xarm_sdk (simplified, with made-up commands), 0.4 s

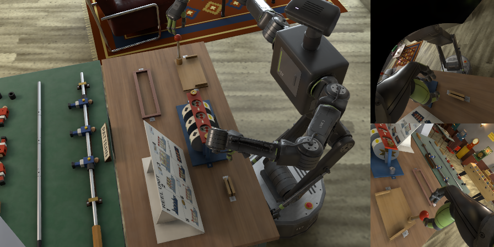R 385 -551 1096, 0 1 -100, 89 45 0, 50, tips 15 14 125, 24 79 126, 6 79 125, -10 40 66, -22 39 60. L 447 232 1099, 1 -1 -100, 82 57 0, 35, tips 15 -22 124, 24 -72 125, 7 -72 125, -10 -40 66, -21 -39 59. Base. Camera 884 1036 2392, -19 -60 -77, -94 35 -4
right.set_servo_cartesian([384.9, -551.5, 1096.3, 179.9, -0.5, 116.5])
right.set_gripper_position(442)
right.move_thumb(15.2, 14.2, 124.7)
right.move_index(23.7, 79.5, 125.5)
right.move_middle(6.1, 78.9, 125.2)
right.move_ring(-10.0, 40.3, 66.1)
right.move_little(-21.5, 38.8, 59.6)
left.set_servo_cartesian([447.4, 231.8, 1099.4, 179.8, 0.5, 124.5])
left.set_gripper_position(309)
left.move_thumb(14.8, -22.1, 123.9)
left.move_index(24.1, -71.9, 125.3)
left.move_middle(6.7, -72.2, 125.5)
left.move_ring(-10.0, -40.3, 65.8)
left.move_little(-21.2, -39.1, 59.3)
base.move(0.0, 0.0, 0.0)

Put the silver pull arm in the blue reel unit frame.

right.set_servo_cartesian([383.5, -561.7, 1076.2, 179.7, -0.4, 116.5])
right.set_gripper_position(444)
right.move_thumb(15.4, 14.7, 124.7)
right.move_index(23.7, 79.8, 125.5)
right.move_ring(-10.0, 40.4, 66.1)
right.move_little(-20.8, 38.9, 58.9)
left.set_servo_cartesian([447.5, 231.7, 1099.3, 179.9, 0.5, 124.5])
left.set_gripper_position(311)
left.move_thumb(14.8, -22.2, 123.9)
left.move_index(24.0, -71.7, 125.3)
left.move_middle(6.7, -72.1, 125.5)
left.move_ring(-10.1, -39.9, 66.1)
left.move_little(-20.9, -39.1, 59.5)
